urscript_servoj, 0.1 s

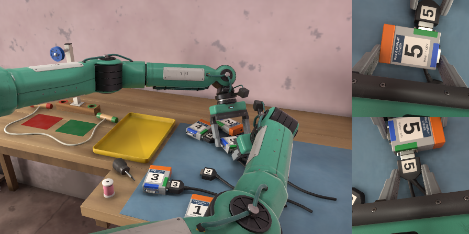R joints 78 -1 -78 44 -80 62 -47, 753 150 28, 4 61 -79, 100 -9 -2, 39. L joints 81 30 -84 46 -66 81 -82, 778 240 21, -5 -50 -86, -100 8 1, 97. Torso joints 527. Camera 270 -464 544, 35 81 -46, 92 -40 0
servoj([1.3601, -0.0206, -1.3688, 0.7714, -1.3881, 1.0831, -0.8261]) # right
rq_move(165) # right
servoj([1.4202, 0.5153, -1.4721, 0.8056, -1.1565, 1.4066, -1.4311]) # left
rq_move(31) # left
set_torso([0.527])

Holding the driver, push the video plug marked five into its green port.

servoj([1.3585, -0.0214, -1.3662, 0.7675, -1.3868, 1.0789, -0.8238]) # right
rq_move(191) # right
servoj([1.4162, 0.5161, -1.4736, 0.8110, -1.1607, 1.3963, -1.4339]) # left
rq_move(58) # left
